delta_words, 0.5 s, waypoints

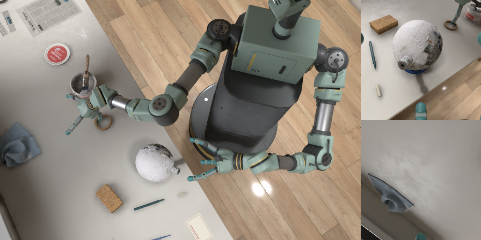R -395 1431 542, -58 81 -5, 49 29 -82, 142, tips 0 -97 137, 84 48 137, -84 49 137. L 107 1266 309, -90 42 12, -17 -58 80, 142, tips 0 82 147, 71 -41 146, -71 -41 147. Camera 1493, 4 94 35, 100 -4 0

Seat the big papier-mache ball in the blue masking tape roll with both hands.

R left 47 up 23 away 44 cw 6t500500500i501500499m500500500 L right 0t500500500i500500500m501501500
